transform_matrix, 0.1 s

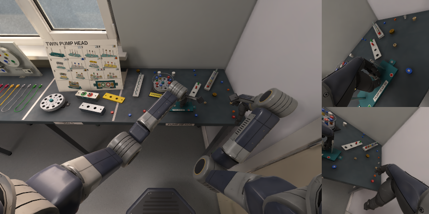R 467 -350 132, 0 0 -100, 96 -27 0, 95, tips 15 -8 124, 24 102 125, 6 102 125, -9 41 67, -21 39 59. L 599 -124 32, 0 1 -100, -92 40 0, 6, tips 16 -35 125, 24 -56 125, 7 -56 125, -10 -41 61, -21 -40 55. Base. Head 0 52. Camera 108 -1 635, 61 0 -79, 0 -100 0
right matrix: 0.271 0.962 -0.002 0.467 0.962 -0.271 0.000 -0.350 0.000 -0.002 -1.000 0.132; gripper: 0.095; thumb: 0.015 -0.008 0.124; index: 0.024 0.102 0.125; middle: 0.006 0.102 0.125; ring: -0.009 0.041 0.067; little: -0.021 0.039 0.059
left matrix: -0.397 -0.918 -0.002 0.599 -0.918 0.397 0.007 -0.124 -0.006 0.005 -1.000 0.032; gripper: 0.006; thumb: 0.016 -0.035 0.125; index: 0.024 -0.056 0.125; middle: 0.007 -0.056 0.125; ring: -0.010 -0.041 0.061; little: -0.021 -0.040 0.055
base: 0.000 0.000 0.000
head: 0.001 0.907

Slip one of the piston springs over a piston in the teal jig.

right matrix: 0.249 0.968 -0.003 0.488 0.968 -0.249 -0.022 -0.360 -0.022 0.003 -1.000 0.125; gripper: 0.070; thumb: 0.015 0.007 0.124; index: 0.023 0.088 0.125; middle: 0.006 0.090 0.125
left matrix: -0.397 -0.918 -0.003 0.599 -0.918 0.397 0.008 -0.124 -0.006 0.005 -1.000 0.031; gripper: 0.008; thumb: 0.016 -0.033 0.125; index: 0.024 -0.057 0.125; middle: 0.007 -0.058 0.125; ring: -0.010 -0.040 0.061
